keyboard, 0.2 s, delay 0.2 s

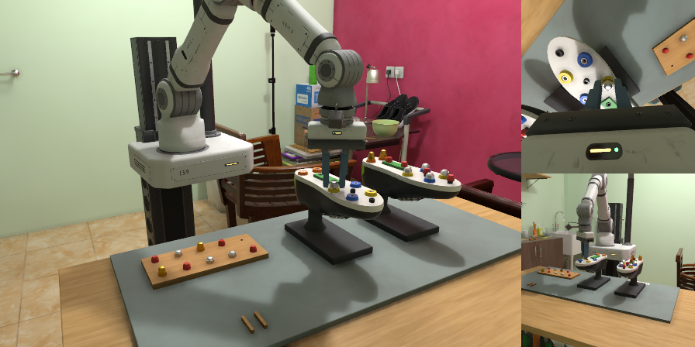R 147 262 775, 0 100 1, -99 0 12, 22. Base. Camera 445, -1 30 95, 100 2 0

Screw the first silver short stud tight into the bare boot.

> x20
